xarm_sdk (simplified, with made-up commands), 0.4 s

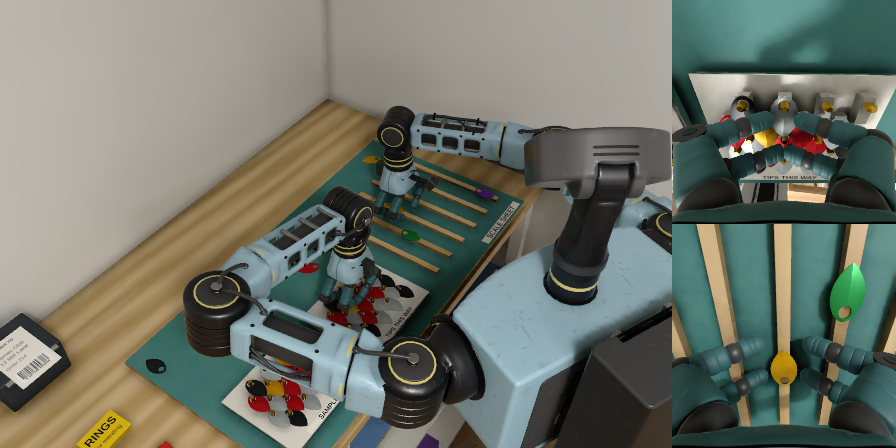R 572 -87 10, -9 -4 -100, -42 91 0, 32, tips 19 -24 109, 19 24 109, -19 24 109, -19 -24 109. L 403 131 30, -4 -2 -100, 42 -91 0, 16, tips 18 16 109, 19 -16 109, -19 -6 108, -19 7 108. Base. Camera -327 545 1023, 64 -34 -69, -48 -88 -2
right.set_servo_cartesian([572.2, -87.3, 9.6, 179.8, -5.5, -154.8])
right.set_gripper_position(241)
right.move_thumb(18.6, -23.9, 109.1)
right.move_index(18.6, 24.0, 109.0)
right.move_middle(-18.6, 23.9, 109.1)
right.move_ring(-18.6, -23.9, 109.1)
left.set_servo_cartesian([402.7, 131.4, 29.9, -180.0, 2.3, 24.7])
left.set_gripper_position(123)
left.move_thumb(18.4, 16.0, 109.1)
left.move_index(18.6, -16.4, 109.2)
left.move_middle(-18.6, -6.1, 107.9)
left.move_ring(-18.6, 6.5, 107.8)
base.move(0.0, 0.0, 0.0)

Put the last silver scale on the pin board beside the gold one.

right.set_servo_cartesian([572.2, -87.4, 9.7, 179.8, -5.4, -154.8])
right.set_gripper_position(164)
right.move_thumb(18.6, -18.9, 109.1)
right.move_index(18.6, 19.0, 109.0)
right.move_middle(-18.6, 18.9, 109.0)
right.move_ring(-18.6, -18.9, 109.1)
left.set_servo_cartesian([402.7, 131.4, 31.4, -180.0, 2.3, 24.7])
left.set_gripper_position(108)
left.move_middle(-18.6, -6.1, 107.4)
